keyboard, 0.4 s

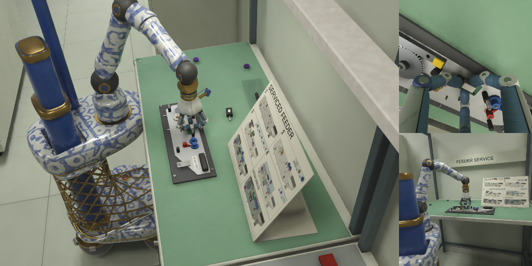R -100 1076 1226, -1 100 3, 22 3 -98, 17, tips 0 -16 131, 15 7 132, -15 7 132. Base. Camera 1093, -4 67 74, 100 7 0

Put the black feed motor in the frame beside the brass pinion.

> d13 r32 w9 q8 z22 thumb 0 -12 2 index 9 7 1 middle -9 6 1
